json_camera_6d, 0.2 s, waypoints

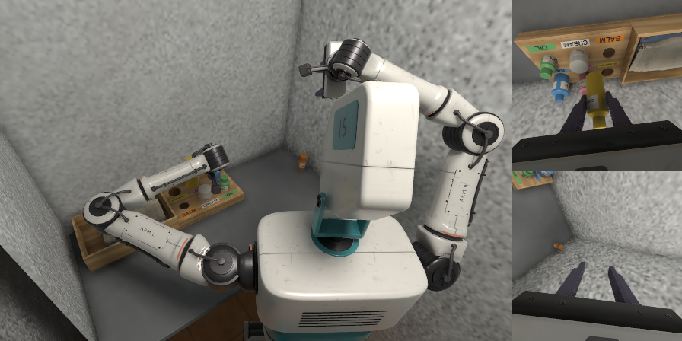R 191 -261 866, -3 -11 99, 3 -99 -11, 57. L -228 3 1033, -46 14 88, -79 38 -48, 44. Base. Camera 1666, 4 -75 -66
{"right": {"position": [0.191, -0.261, 0.866], "rotation": [-0.999, -0.023, -0.028, 0.026, -0.994, -0.109], "gripper": 0.057}, "left": {"position": [-0.228, 0.003, 1.033], "rotation": [0.399, 0.915, 0.058, -0.794, 0.377, -0.477], "gripper": 0.044}, "base": [0.000, 0.000, 0.000]}

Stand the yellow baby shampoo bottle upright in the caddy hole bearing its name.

{"right": {"position": [0.192, -0.261, 0.866], "rotation": [-0.999, -0.024, -0.028, 0.027, -0.995, -0.096], "gripper": 0.057}, "left": {"position": [-0.251, 0.009, 1.035], "rotation": [0.380, 0.924, 0.046, -0.813, 0.357, -0.459], "gripper": 0.042}, "base": [0.000, 0.000, -0.001]}
